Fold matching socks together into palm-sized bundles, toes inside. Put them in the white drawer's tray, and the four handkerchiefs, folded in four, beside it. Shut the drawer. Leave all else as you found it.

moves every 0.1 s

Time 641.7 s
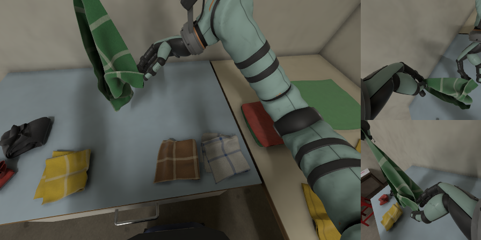C555 R480555321439547437444531577020t512523605i518556605m503555606e570571298 L461516321483599499505500400000t517457602i517451606m504471600e406499269 E495538

hold
hold
hold
hold
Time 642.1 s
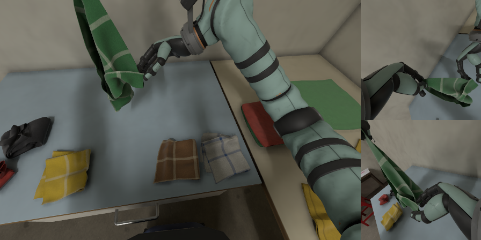C555 R480555321439547437444531577020t512523605i518556605m503555606e570571298 L461516321483599499505500400000t517457602i517451606m504471600e406499269 E495538

hold
hold
hold
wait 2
R499499499t501502500i500499500m500499500
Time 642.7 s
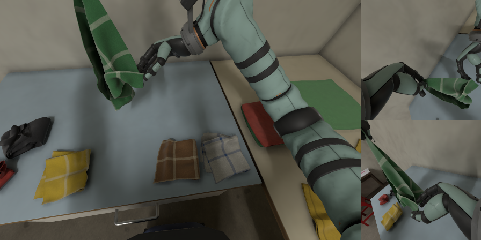C555 R480555321439547437444531577020t512523605i518556605m503555606e570571298 L461516321483599499505500400000t517457602i517451606m504471600e406499269 E495538

R498500498t501507499i500496499m500498499
R498501498t500503500i500497500m500497500
R498501499t500505499i500497499m500498499
R499500499t501512496i500492498m501495499
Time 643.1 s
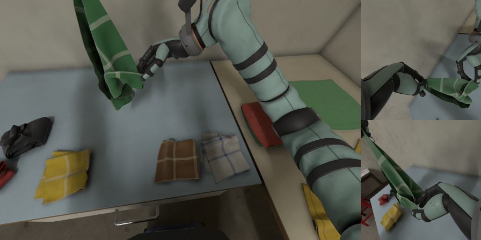C555 R479555321439547437444531577013t513527604i517553605m503553605e569572298 L461516321483599499505500400000t517457602i517451606m504471600e406499269 E495538

Rt500501500i500499500m500499500
Rt501507498i500495499m500497499
Rt501507498i500495499m500497499
Rt501510497i500493498m500496499
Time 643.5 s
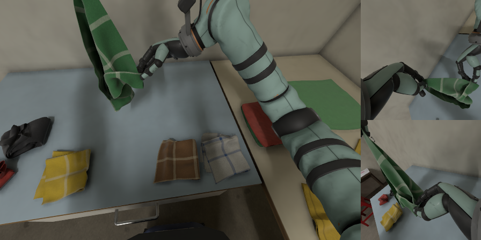C555 R479556321439547437444531577001t513535602i518547604m503550604e569572298 L461516321483599499505500400000t517457602i517451606m504471600e406499269 E495538

Rt501511495i500493497m500496498
Rt501514494i499490496m500495498
R500499498t502515493i499489495m500495498
Rt503517492i499486494m500495499
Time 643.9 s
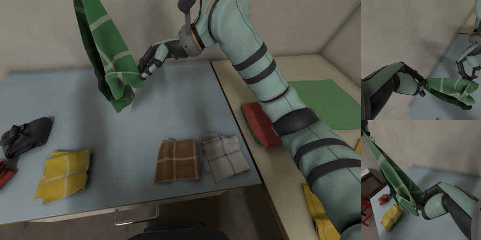C555 R479556321439547437444531577000t512538601i518547604m503545602e569572298 L461516321483599499505500400000t517457602i517451606m504471600e406499269 E495538

Rt504520489i499483492m501495498
R499499499t505519489i498483492m501495498
Rt505518489i498485492m501493497
Rt505518490
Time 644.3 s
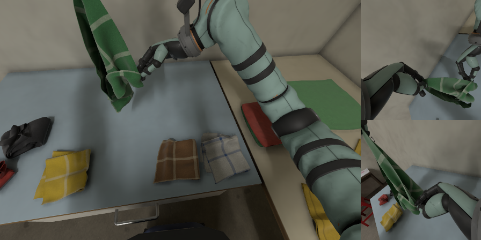C555 R478556321439547437444531577000t512544599i519543603m504545603e569572298 L461516321483599499505500400000t517457602i517451606m504471600e406499269 E495538

hold
Ri499485493
Rt505518489
Ri499485492m500491496
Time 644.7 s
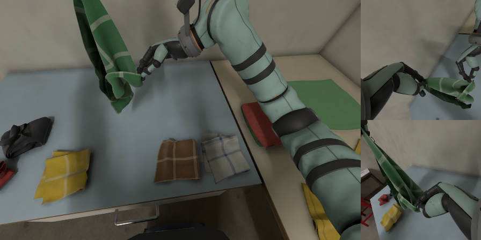C555 R478556321439547437444531577000t510544600i517542603m504545604e569572298 L461516321483599499505500400000t517457602i517451606m504471600e406499269 E495538

Rt506518489i499484491
hold
hold
Rt505515491i499490495
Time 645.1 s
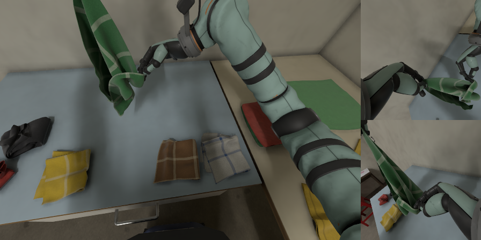C555 R478556321439547437444531577000t511547598i517536600m502545604e569572298 L461516321483599499505500400000t517457602i517451606m504471600e406499269 E495538

hold
Rm502491496
hold
Ri499490494m502490495
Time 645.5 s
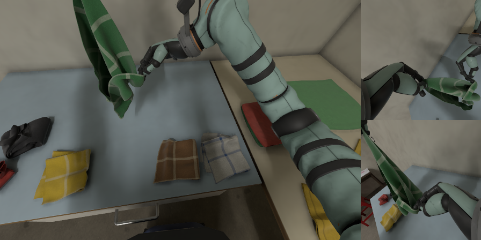C555 R478556321439547437444531577000t511548598i517536601m503545604e569572298 L461516321483599499505500400000t517457602i517451606m504471600e406499269 E495538

hold
hold
hold
hold
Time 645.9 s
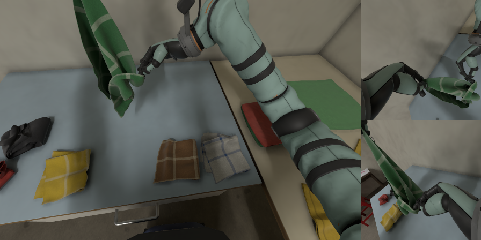C555 R478556321439547437444531577000t513548599i518536601m505545604e569572298 L461516321483599499505500400000t517457602i517451606m504471600e406499269 E495538

hold
hold
hold
hold
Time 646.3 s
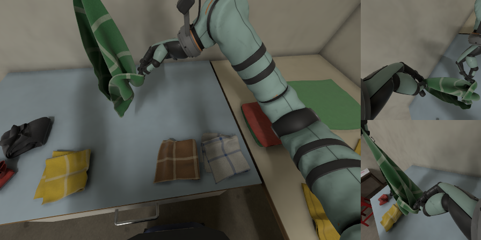C555 R478556321439547437444531577000t513548599i518536601m505545604e569572298 L461516321483599499505500400000t517457602i517451606m504471600e406499269 E495538

hold
hold
hold
hold
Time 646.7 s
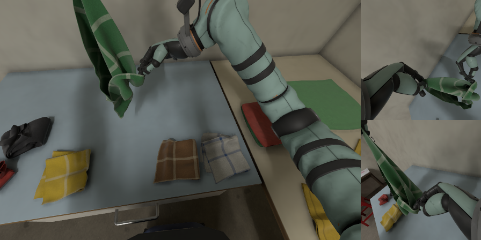C555 R478556321439547437444531577000t513548599i518536601m505545604e569572298 L461516321483599499505500400000t517457602i517451606m504471600e406499269 E495538

hold
hold
hold
R502499498
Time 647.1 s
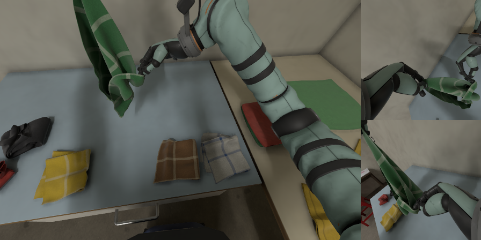C555 R478556321439547437444531577000t513548599i518536601m505545604e569572298 L461516321483599499505500400000t517457602i517451606m504471600e406499269 E495538

R504500497
R506501496
R508502495
R509502495
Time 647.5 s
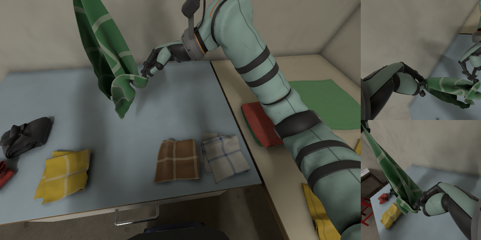C555 R481557319439547437444531577000t513548599i518536601m505545604e572573297 L461516321483599499505500400000t517457602i517451606m504471600e406499269 E495538

R510502495
R510502497
R509501499
R510501500
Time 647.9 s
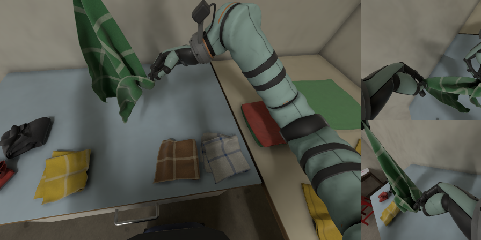C555 R485558319439547437444531577000t513548599i518536601m505545604e575575295 L461516321483599499505500400000t517457602i517451606m504471600e406499269 E495538

R510500500e504505497
R508499499
R506500499
hold
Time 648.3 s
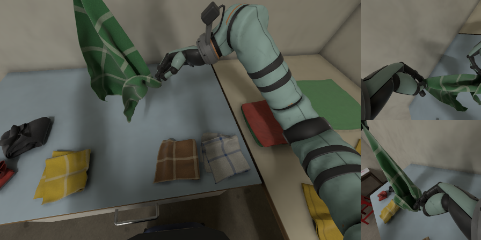C555 R489559319439547437444531577000t513548599i518536601m505545604e578576294 L461516321483599499505500400000t517457602i517451606m504471600e406499269 E495538

hold
R500498499
hold
hold
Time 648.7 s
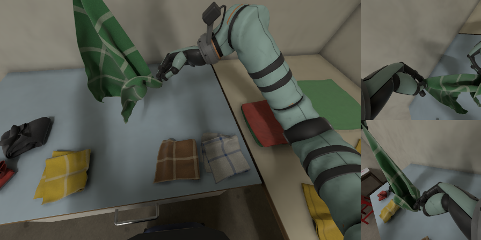C555 R489559319439547437444531577000t513548599i518536601m505545604e578576294 L461516321483599499505500400000t517457602i517451606m504471600e406499269 E495538

R502499499503501499500 L499502498500499501500
R504499500505503498500 L498506498500499502500
R507499501507503497500 L496511498500499503500
R509500501508503497500 L495515498500498503500
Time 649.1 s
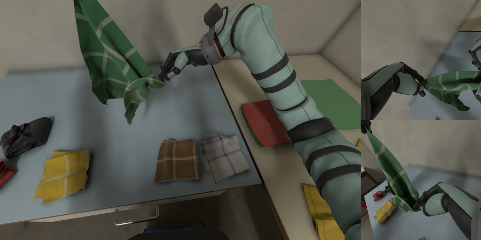C555 R490559320438553442448527581000t513548599i518536601m505545604e580575294 L460520321481598499506500400000t517457602i517451606m504471600e405500269 E495538

R511500501509504497500 L494518498499497502500
R511499502509504496500i499491495 L493519498499497502500
R510499502509504496500 L493518498500498503500
R509498502509504497500 L494516498500498503500
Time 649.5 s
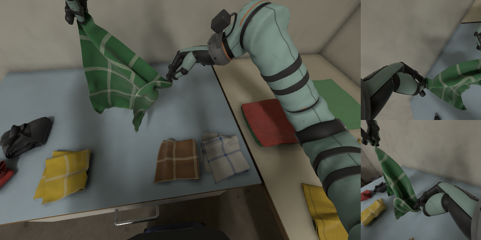C555 R495560321438564454454519587000t513548599i517536601m505545604e584574292 L457528321477597498510500400000t517457602i517451606m504471600e402502269 E495538

R509495501509504497500 L495515498499497503500
R508493501509504496500 L495514498499497503500
R507492502509504496500 L495513498500498503500
R507490502510504496500i499491494e502495501 L495512498500498503500
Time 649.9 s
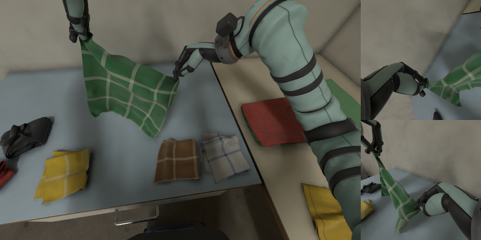C555 R499558323440573467460509591000t513548599i517536601m505545604e587572292 L454535320473596496514500401000t517457602i517451606m504471600e401504270 E495538

R507488501510504496500e501495502 L496511498499497503500
R506487501509504496500 L497510498499497503500
R506484502509504496500i499491495 L497508499500498503500
R506480502510504496500 L497507499500498503500
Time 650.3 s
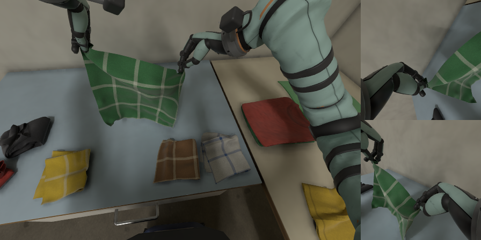C555 R502553324443580482467497594000t513548598i517536600m505545604e589567293 L453540320468595494517500402000t517457602i517451606m504471600e401504270 E495538

R505479502510504496500 L498506498500497503500
R504478502509504497500 L498505498500497503500
R503482501508504497500 L499504498500498503500
R502487500507503497500 L499502499
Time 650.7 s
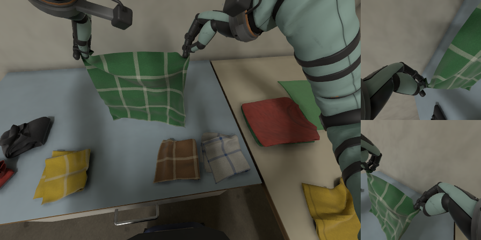C555 R504545326447585497472486595000t513548598i517536601m505545604e590560294 L452543320464593492521500402000t517457602i517451606m504471600e403504271 E495538

R501492499504502499500 L499500499500499501500
hold
hold
hold
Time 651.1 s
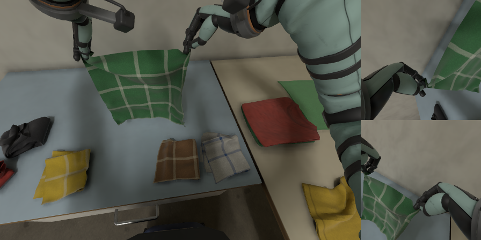C555 R504543326447585501474483595000t513548598i517536601m505545604e590558295 L451544320464593492522500402000t517457602i517451606m504471600e403503271 E495538

hold
hold
L499499498
hold
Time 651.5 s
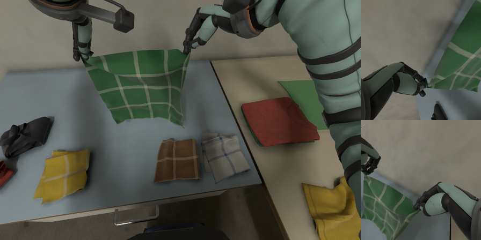C555 R504543326447585501474483595000t513548598i517536601m505545604e590558295 L451544320464593492522500402000t517457602i517451606m504471600e403503271 E495538

hold
L500498499
hold
hold
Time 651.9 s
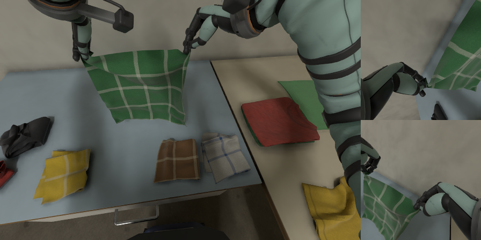C555 R504543326447585501474483595000t513548598i517536601m505545604e590558295 L451544320464593492522500402000t517457602i517451606m504471600e403503271 E495538

hold
hold
hold
hold
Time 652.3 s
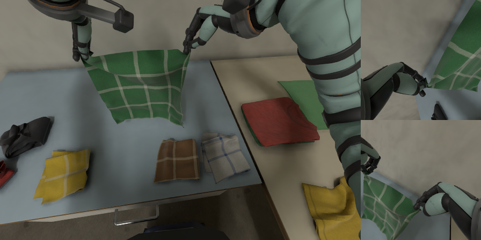C555 R504543326447585501474483595000t513548598i517536601m505545604e590558295 L451544320464593492522500402000t517457602i517451606m504471600e403503271 E495538

hold
hold
hold
hold
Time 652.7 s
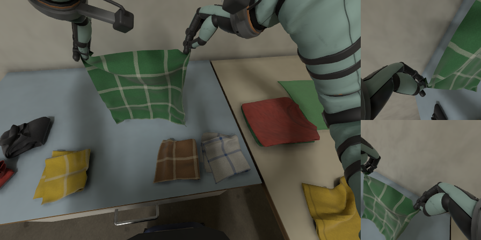C555 R504543326447585501474483595000t513548598i517536601m505545604e590558295 L451544320464593492522500402000t517457602i517451606m504471600e403503271 E495538

R500499499499497499500
R501499499498494499500
R501498499498493500500 L500499498500501500500e499506504
R501498499497492500500e495507500
